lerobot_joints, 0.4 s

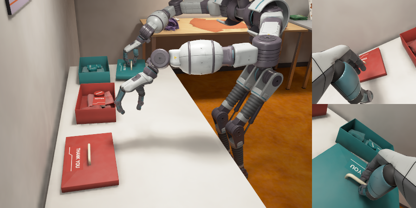R joints 94 70 -88 112 41 -59 68, 706 -382 70, 0 -1 -100, 98 -18 1, 4, tips 22 43 153, 30 67 154, 6 66 155. L joints 107 54 -88 77 60 -50 40, 928 437 173, 9 1 -100, -99 -12 -9, 62, tips 21 -17 153, 30 -99 155, 6 -99 155. Torso joints 464. Base. Camera 1206 1530 789, -30 -83 -47, -94 33 2
{"right_j1.pos": 94.2, "right_j2.pos": 69.7, "right_j3.pos": -87.7, "right_j4.pos": 111.8, "right_j5.pos": 41.4, "right_j6.pos": -58.7, "right_j7.pos": 67.7, "right_grip.pos": 3, "right_thumb_x.pos": 21.6, "right_thumb_y.pos": 43.0, "right_thumb_z.pos": 153.4, "right_index_x.pos": 29.9, "right_index_y.pos": 67.4, "right_index_z.pos": 154.5, "right_middle_x.pos": 6.2, "right_middle_y.pos": 66.5, "right_middle_z.pos": 154.5, "left_j1.pos": 106.7, "left_j2.pos": 54.0, "left_j3.pos": -87.8, "left_j4.pos": 76.6, "left_j5.pos": 60.5, "left_j6.pos": -50.0, "left_j7.pos": 40.4, "left_grip.pos": 52, "left_thumb_x.pos": 21.4, "left_thumb_y.pos": -17.2, "left_thumb_z.pos": 153.2, "left_index_x.pos": 29.9, "left_index_y.pos": -99.2, "left_index_z.pos": 154.7, "left_middle_x.pos": 6.1, "left_middle_y.pos": -99.1, "left_middle_z.pos": 154.8, "t1.pos": 464.4, "forward.pos": 0.0, "left.pos": 0.0, "turn_left.pos": 0.0}

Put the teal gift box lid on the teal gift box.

{"right_j1.pos": 98.1, "right_j2.pos": 70.7, "right_j3.pos": -87.5, "right_j4.pos": 113.4, "right_j5.pos": 45.2, "right_j6.pos": -61.3, "right_j7.pos": 65.7, "right_grip.pos": 0, "right_thumb_x.pos": 24.4, "right_thumb_y.pos": 71.5, "right_thumb_z.pos": 141.8, "right_index_x.pos": 28.9, "right_index_y.pos": 46.6, "right_index_z.pos": 145.4, "right_middle_x.pos": 6.6, "right_middle_y.pos": 58.8, "right_middle_z.pos": 149.8, "left_j1.pos": 106.7, "left_j2.pos": 54.0, "left_j3.pos": -87.8, "left_j4.pos": 76.6, "left_j5.pos": 60.5, "left_j6.pos": -49.9, "left_j7.pos": 40.4, "left_grip.pos": 52, "left_thumb_x.pos": 21.5, "left_thumb_y.pos": -16.8, "left_thumb_z.pos": 153.2, "left_index_x.pos": 29.9, "left_index_y.pos": -99.5, "left_index_z.pos": 154.7, "left_middle_x.pos": 6.0, "left_middle_y.pos": -98.9, "left_middle_z.pos": 154.7, "t1.pos": 464.4, "forward.pos": 0.0, "left.pos": 0.1, "turn_left.pos": 0.0}
